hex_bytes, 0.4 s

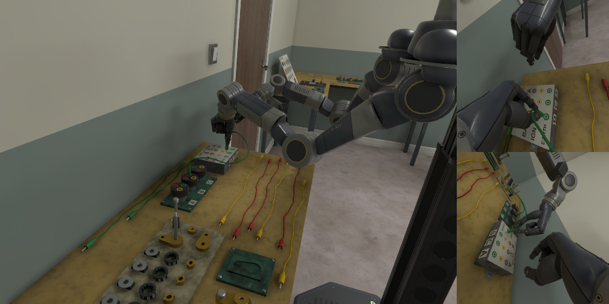R 56 376 1182, -60 80 1, -45 -32 -83, 8, tips 15 31 124, 16 63 125, 6 43 74, -10 41 66, -21 39 60. L 20 420 1062, 7 100 3, 27 1 -96, 0, tips 15 -38 125, 17 -54 126, 7 -45 64, -10 -42 57, -22 -41 52. Base. Camera 1333, 2 40 91, 100 -6 0

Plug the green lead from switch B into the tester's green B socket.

800800800800800800ECC8008008008008008008008008008008008008008008007F57F98A481882A803FFF800800800800800800800800800800800800800800800800800800
